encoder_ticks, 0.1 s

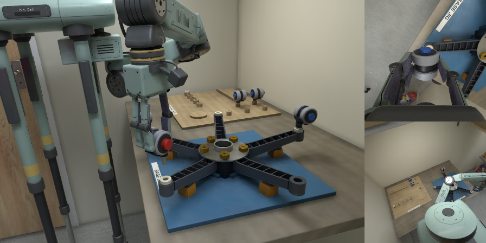R joints 47 114 83 75 -112 -103 110, 249 -563 205, 1 1 -100, 83 56 1, 49. Torso joints 594. Base. Camera 181 -1066 419, 23 91 -35, 96 -26 -6
2579,3346,2995,2904,774,879,3299,49,594,0,0,2048

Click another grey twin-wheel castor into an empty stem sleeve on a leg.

2588,3346,2999,2895,776,882,3301,40,594,0,0,2048
